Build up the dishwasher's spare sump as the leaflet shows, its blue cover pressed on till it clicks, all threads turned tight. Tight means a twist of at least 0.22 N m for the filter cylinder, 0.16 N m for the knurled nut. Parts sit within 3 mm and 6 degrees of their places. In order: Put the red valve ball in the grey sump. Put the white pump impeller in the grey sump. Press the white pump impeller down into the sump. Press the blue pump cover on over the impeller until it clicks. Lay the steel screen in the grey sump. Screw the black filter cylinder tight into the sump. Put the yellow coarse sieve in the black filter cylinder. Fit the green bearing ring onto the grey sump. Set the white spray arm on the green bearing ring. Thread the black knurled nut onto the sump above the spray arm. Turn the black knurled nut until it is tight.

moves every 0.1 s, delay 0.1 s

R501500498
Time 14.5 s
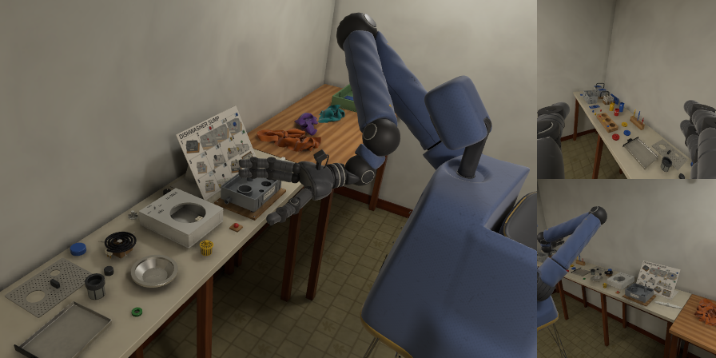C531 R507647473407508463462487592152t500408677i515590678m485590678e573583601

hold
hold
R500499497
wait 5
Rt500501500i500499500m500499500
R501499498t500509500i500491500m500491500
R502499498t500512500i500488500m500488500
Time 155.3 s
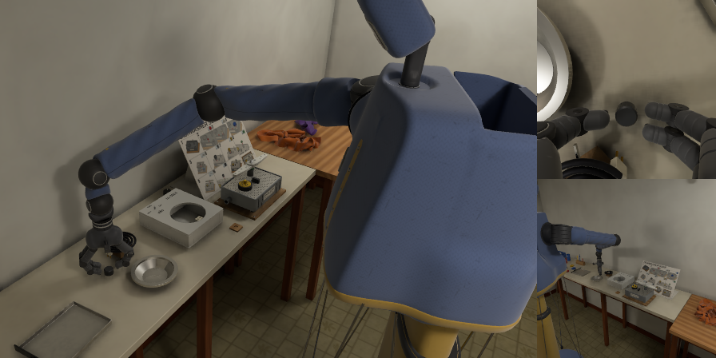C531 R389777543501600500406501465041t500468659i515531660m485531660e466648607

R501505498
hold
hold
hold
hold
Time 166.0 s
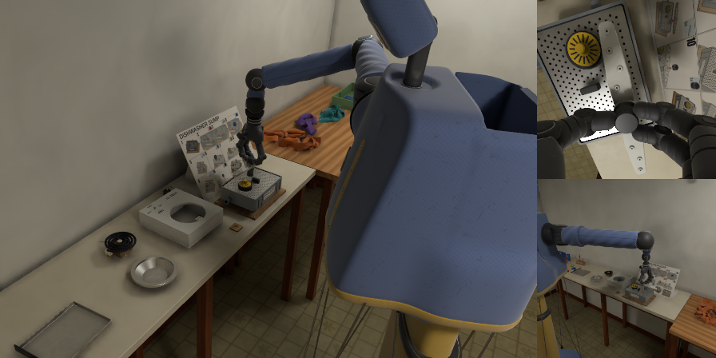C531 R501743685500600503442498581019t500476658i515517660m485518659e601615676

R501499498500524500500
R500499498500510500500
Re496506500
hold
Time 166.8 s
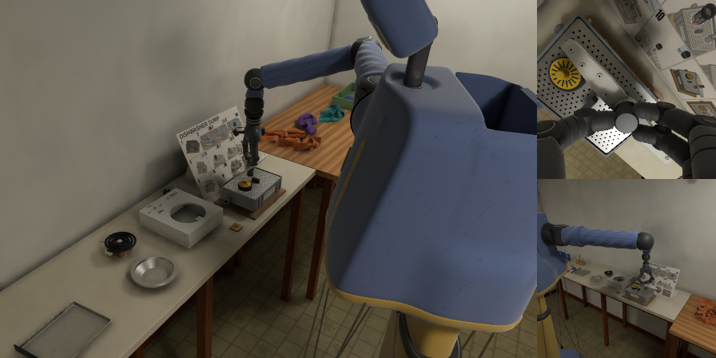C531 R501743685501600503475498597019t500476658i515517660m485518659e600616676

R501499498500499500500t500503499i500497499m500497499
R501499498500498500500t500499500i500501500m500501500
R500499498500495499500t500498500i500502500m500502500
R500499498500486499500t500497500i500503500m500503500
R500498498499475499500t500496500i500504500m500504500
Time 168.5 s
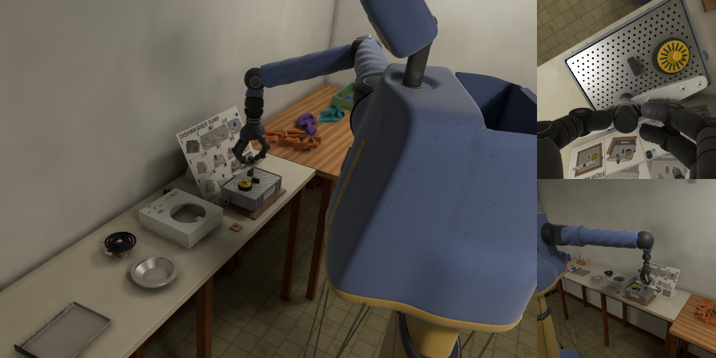C531 R501743685501600500413501450033t500471658i515527660m485527660e600615676

R500498499500451500500
R501497498500452500500
R501498498499452500500
R501499499499452499500
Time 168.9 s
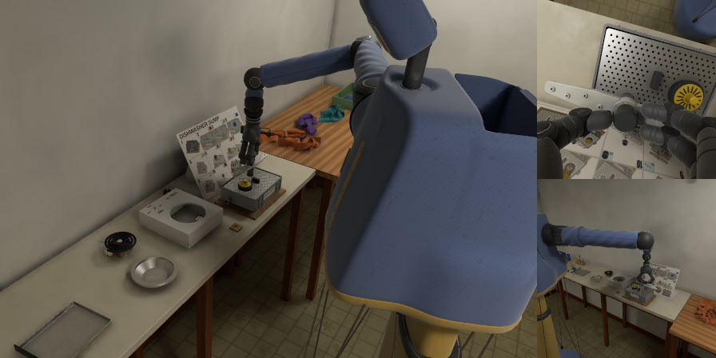C531 R500742685501600500477500403033t500471658i515527660m485527660e600616676

R500498499500452500500
R500498498500452500500
R502499498500452500500
R501498499500451500500
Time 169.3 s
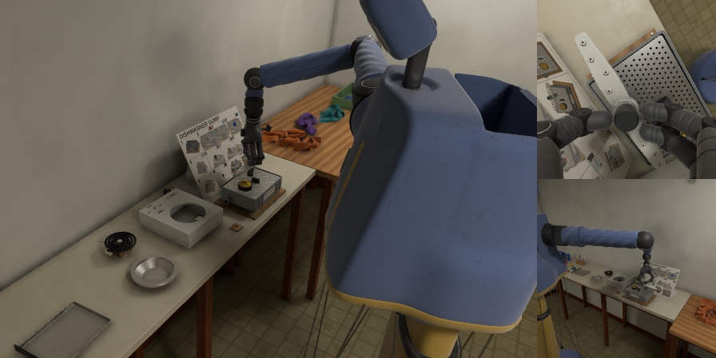C531 R501743685501600500547499412033t500471658i515527660m485527660e600615676

R501498499500452500500
R500498498500452500500
R500498498500452500500
R501499498500452499500
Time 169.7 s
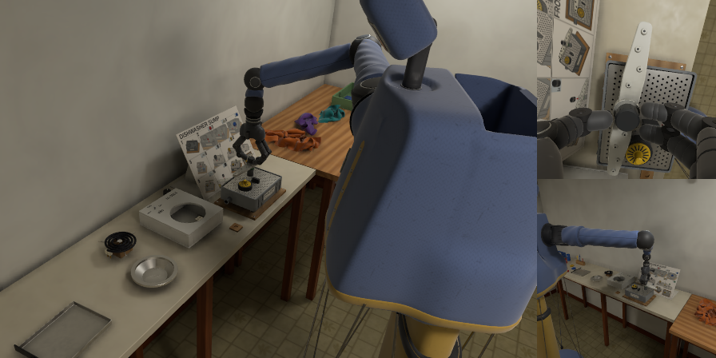C531 R500743685501600500594499466033t500471658i515527660m485527660e600615676

R501498498499452499500
R501498498499451500500
R501498499500451500500
R501498499500452500500
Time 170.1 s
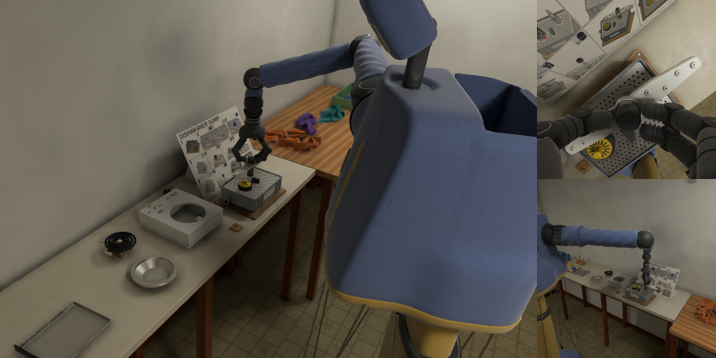C531 R500743684502600500596498529033t500471658i515527660m485527660e599614676

R501498498499453500500
R501498499500457500500
R501498499500464500500
R502499498500478500500
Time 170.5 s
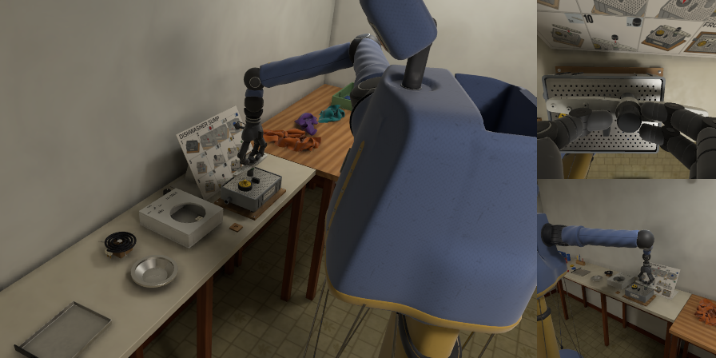C531 R500743684501600500547499588033t500471658i515527660m485527660e599614676

R501498499500492500500
R501498499
R501498499500500500500
hold
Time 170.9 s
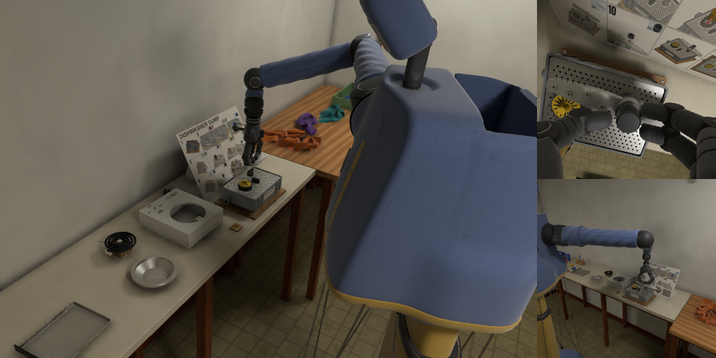C531 R501743684501600500528500596033t500471658i515527660m485527660e599614676

Rt500503500i500497500m500497500
Rt500506500i500495500m500495500
Ri500495500m500495500
Ri500495500m500495500
Rt500502500i500495500m500495500
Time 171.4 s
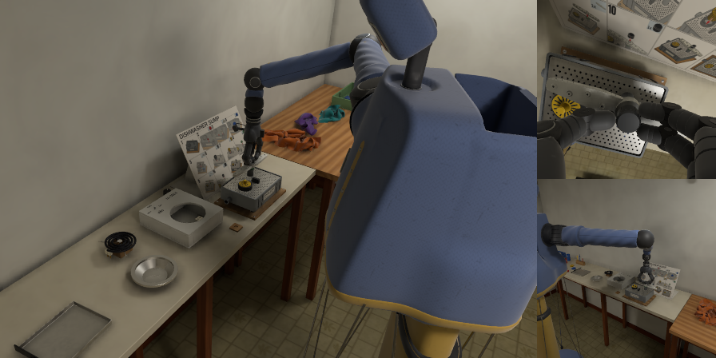C531 R501743684501600500528500596025t500476658i515523660m485524660e599614676

Rt500497500i500495500m500495500
Rt500500499i500499499m500498499
Rt500504498i500497498m500497498
R500499497500501500500t500508496i500495496m500495496
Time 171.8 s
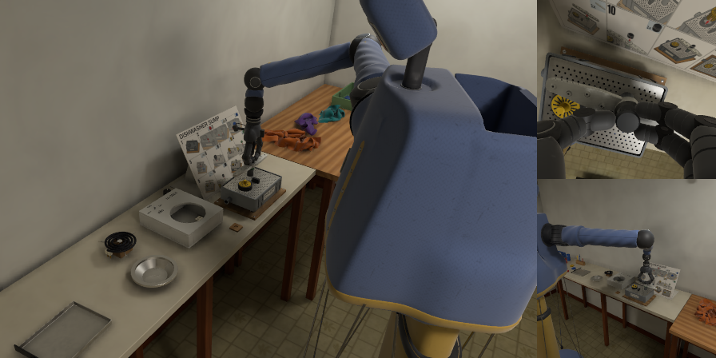C531 R501743685501600500528500596022t500475659i515520661m485520661e599614676

R500498498500511500500i500494497m500494497
R500498498500524500500t500507497i500492497m500492497
R500498498501536500500
R500498498501544500500
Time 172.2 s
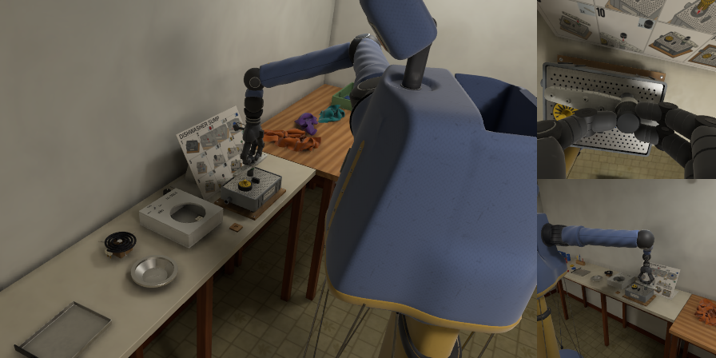C531 R501743685502600500545500589020t500478657i515520660m485521660e599614676

R500498498500548501500
R500498498500549501500
R500498499500549500500
R500498499500549500500
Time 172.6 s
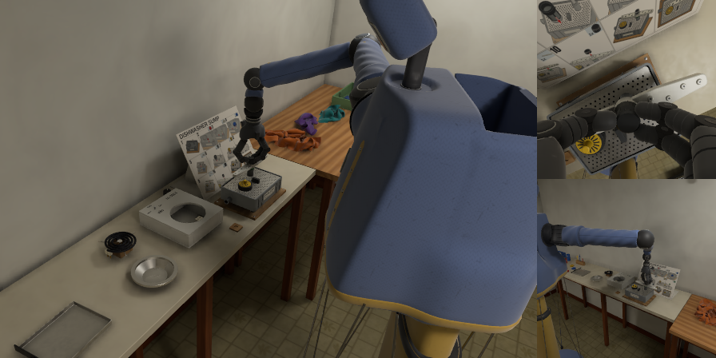C531 R500743685501600500591499541020t500478658i515520660m485520660e599614677

R500498498501548501500
R500498498501549501500
R500498499500549501500
R500498499500548500500
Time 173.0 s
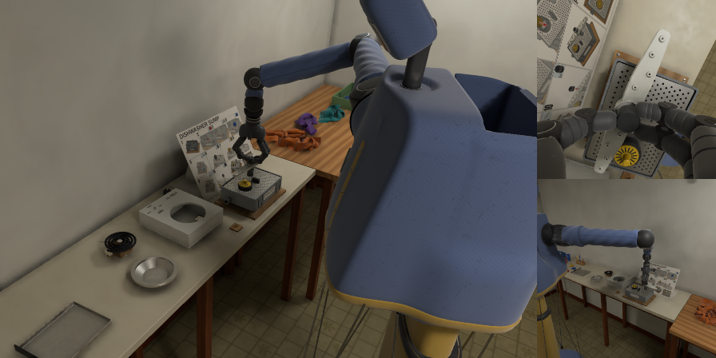C531 R500743685501600500598499478020t500478658i515519660m485520660e599613676

R501498498500549500500
R501498498501549500500
R501498499501549501500
R501498499500549501500
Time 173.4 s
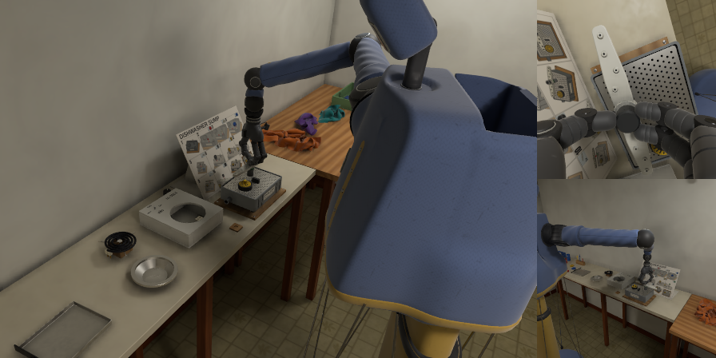C531 R501743685501600499551499414020t500477658i515519660m485520660e599613676

R501498498500549500500
R501498498501549500500
R501498498501548500500
R501498498501547500500
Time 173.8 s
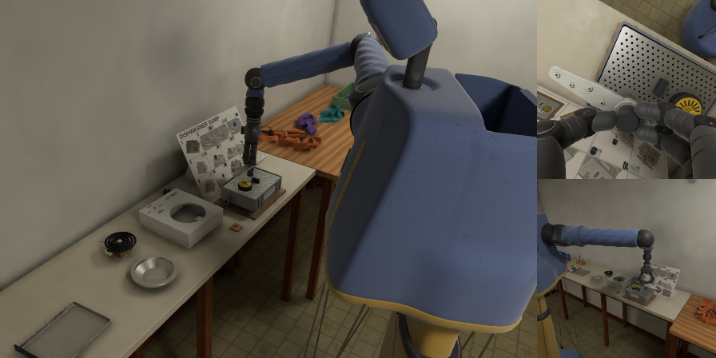C531 R501743685501600499480499402020t500477658i515519660m485520660e600613676

R501498498500547500500
R501498498500547500500
R501498498501547500500
R501498498501547500500
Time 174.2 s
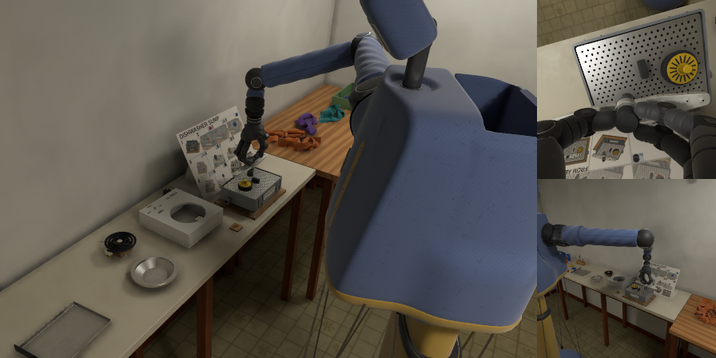C531 R501743685500600499427500432020t500477658i515518660m485520660e600612676

R501498498501546500500
R501498498500547500500
R501498498500547500500
R501498498501547500500
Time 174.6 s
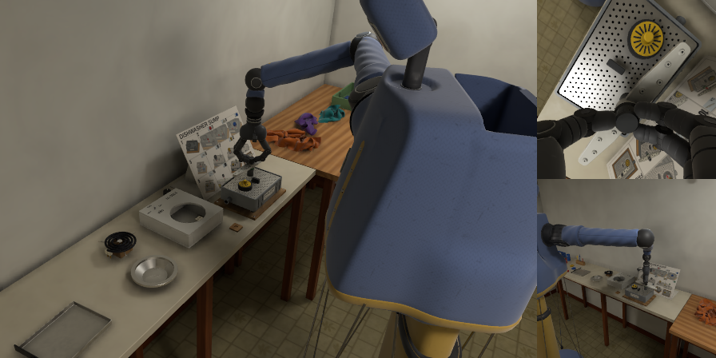C531 R501743685500600500400500504020t500477658i515518660m485520660e600612676

R501498497501546500500
R501498497500546500500
R501498497500547500500
R501498497500543500500
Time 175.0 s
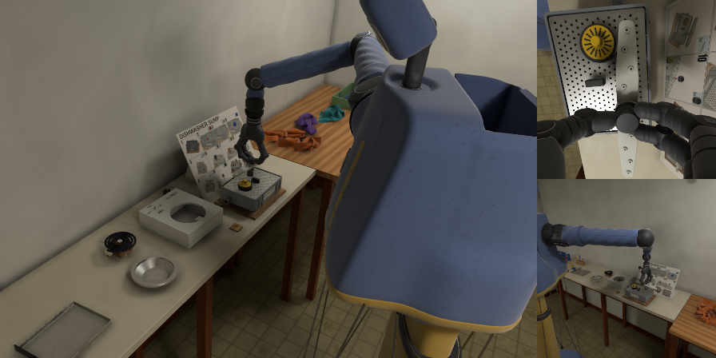C531 R501743685501600500426500568020t500477658i515519660m485520660e600612676

R501498497500537500500
R501498497500526500500
R501498498500513500500
hold
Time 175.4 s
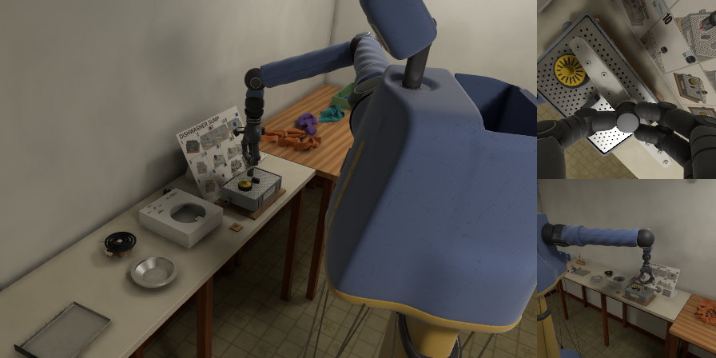C531 R501743685501600500472500596020t500477658i515519660m485520660e599612676

hold
Rt500505497i500495497m500494497
R501498498500498500500t500502499i500498499m500498499
R501498498500497500500t500499500i500501500m500501500
R501498498500494500500t500498500i500502500m500502500
